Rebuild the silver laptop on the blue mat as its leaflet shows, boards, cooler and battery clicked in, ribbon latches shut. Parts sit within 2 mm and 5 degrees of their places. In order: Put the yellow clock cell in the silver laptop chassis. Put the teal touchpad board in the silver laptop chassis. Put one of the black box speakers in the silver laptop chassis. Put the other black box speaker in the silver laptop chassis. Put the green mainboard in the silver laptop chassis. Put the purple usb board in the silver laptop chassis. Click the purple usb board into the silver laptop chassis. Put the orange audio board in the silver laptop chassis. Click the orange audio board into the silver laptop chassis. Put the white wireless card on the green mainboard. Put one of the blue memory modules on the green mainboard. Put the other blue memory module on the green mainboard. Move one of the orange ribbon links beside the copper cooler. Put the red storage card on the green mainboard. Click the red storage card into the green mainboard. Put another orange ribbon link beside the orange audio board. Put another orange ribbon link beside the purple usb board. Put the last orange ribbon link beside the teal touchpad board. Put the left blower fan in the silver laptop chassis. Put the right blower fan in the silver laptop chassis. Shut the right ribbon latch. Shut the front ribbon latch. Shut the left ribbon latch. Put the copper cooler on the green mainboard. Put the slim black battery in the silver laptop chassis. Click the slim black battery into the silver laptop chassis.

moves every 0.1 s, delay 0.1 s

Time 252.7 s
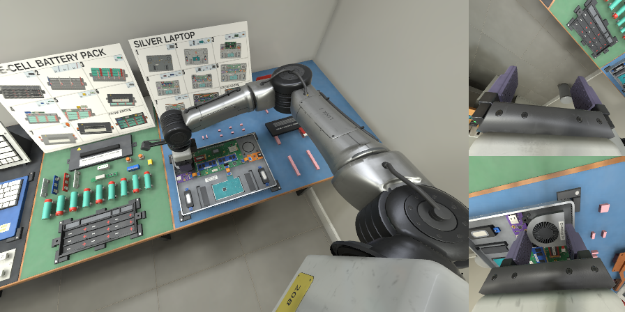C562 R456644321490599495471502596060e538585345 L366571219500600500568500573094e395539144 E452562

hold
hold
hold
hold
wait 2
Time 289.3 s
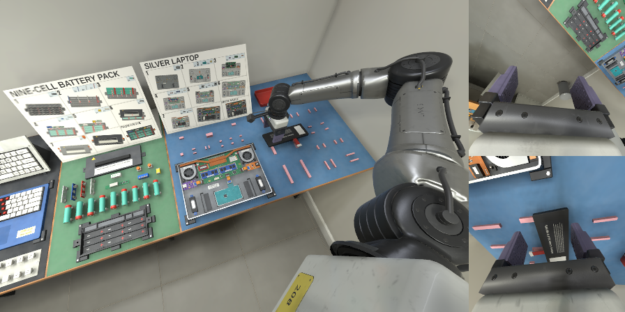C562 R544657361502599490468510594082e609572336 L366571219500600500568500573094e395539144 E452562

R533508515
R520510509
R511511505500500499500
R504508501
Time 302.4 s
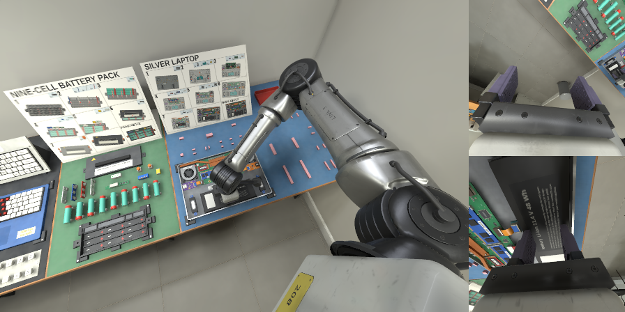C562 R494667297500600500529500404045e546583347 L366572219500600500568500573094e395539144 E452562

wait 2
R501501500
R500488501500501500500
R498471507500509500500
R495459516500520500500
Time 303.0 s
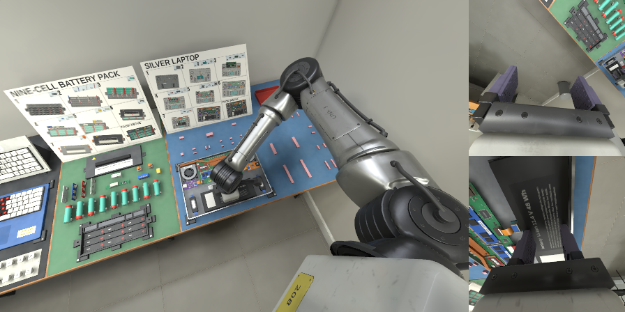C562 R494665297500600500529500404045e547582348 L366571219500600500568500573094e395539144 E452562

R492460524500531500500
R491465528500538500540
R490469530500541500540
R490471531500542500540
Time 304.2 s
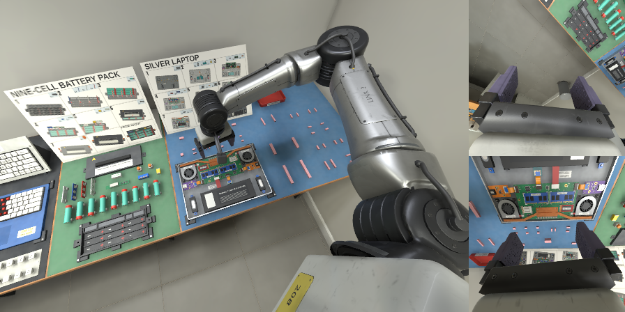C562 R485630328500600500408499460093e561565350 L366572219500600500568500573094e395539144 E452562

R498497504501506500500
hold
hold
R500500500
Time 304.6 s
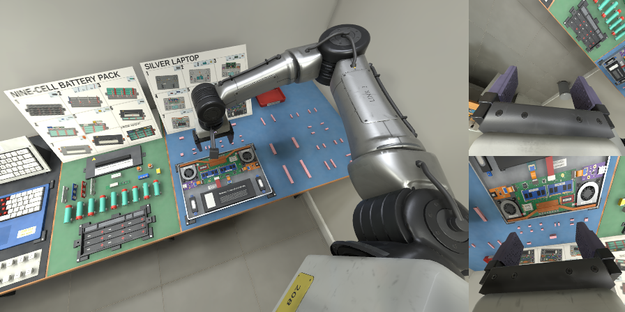C562 R484628331500600500404500471093e561565350 L366572219500600500568500573094e395539144 E452562

hold
hold
hold
hold
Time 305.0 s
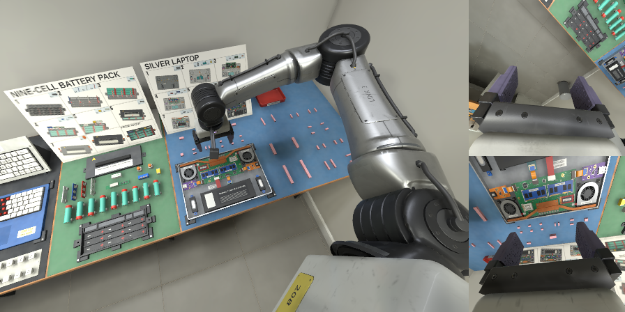C562 R484628331500600500404500471093e561565350 L366572219500600500568500573094e395539144 E452562

hold
hold
hold
hold
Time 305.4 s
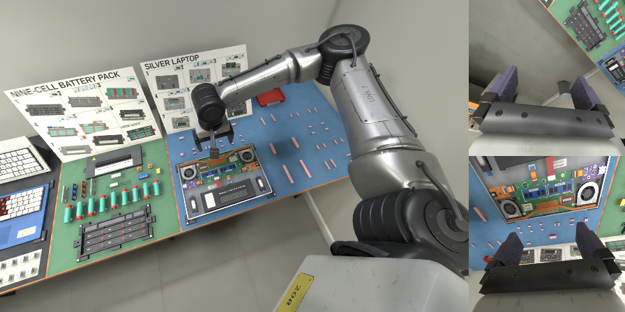C562 R484628331500600500404500471093e561565350 L366572219500600500568500573094e395539144 E452562

done
